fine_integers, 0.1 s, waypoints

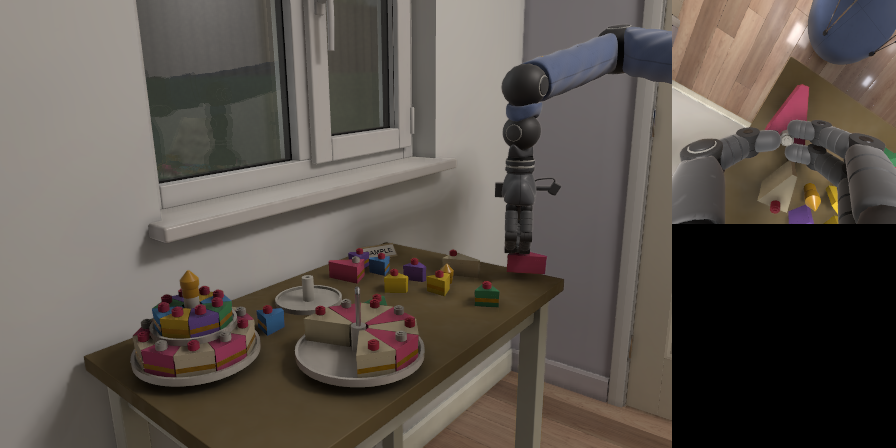R 483 -439 60, 1 1 -100, 3 100 1, 5, tips 0 -15 158, 15 13 160, -15 12 159. Base. Camera 595 790 441, 23 -94 -25, -97 -23 -4
48282,-43852,6036,512,31350,134,546,0,-1527,15803,1517,1310,16012,-1517,1228,15939,0,0,0

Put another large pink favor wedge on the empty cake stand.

51930,-40231,9876,384,31417,193,0,0,-1318,15635,1517,1027,15894,-1517,1100,15917,79,-4,5
